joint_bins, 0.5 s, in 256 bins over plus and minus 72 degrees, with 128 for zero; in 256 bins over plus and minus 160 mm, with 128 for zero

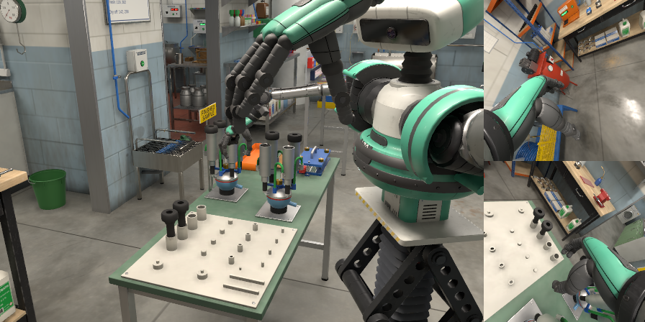R joints 100 113 -107 100 96 -48 -18, 336 -581 278, -2 1 -100, 100 2 -2, 63, tips 15 7 124, 24 85 125, 6 85 125, -10 40 66, -21 39 60. L joints 16 113 20 90 111 -87 7, 382 458 669, 0 1 -100, -100 0 0, 96, tips 15 12 123, 21 -106 124, 4 -106 125, -13 -107 122, -28 -104 102. Torso joints 390. Base. Camera 486 902 780, -11 -94 -34, -99 11 -1

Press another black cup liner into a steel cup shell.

115 84 117 113 85 149 211 166 128 128 128 128 128 128 128 128 128 128 128 128 128 128 128 128 128 128 128 128 128 128 255 128 128 128 128 128 128 128 128 128 128 128 128 128 128 128 128 128 128 128
